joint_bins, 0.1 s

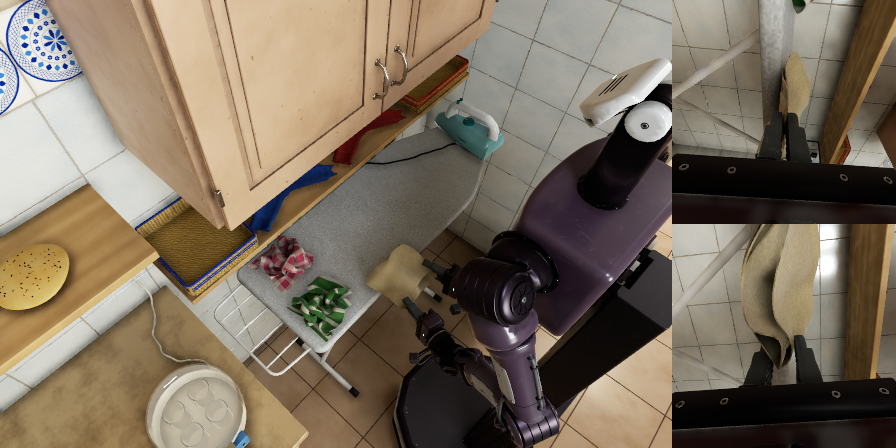R joints -10 5 -65 50 66 28 -50, 347 -38 879, 98 19 -5, 5 1 100, 21. L joints -37 5 -23 77 16 46 -87, 299 103 892, 98 -18 -8, 8 -2 100, 4. Torso joints 944. Base. Camera -28 653 2140, 44 -38 -81, -67 -74 -2

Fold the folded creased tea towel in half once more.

128 128 128 128 129 130 129 26 128 128 128 128 128 128 128 1 128 128 128 128
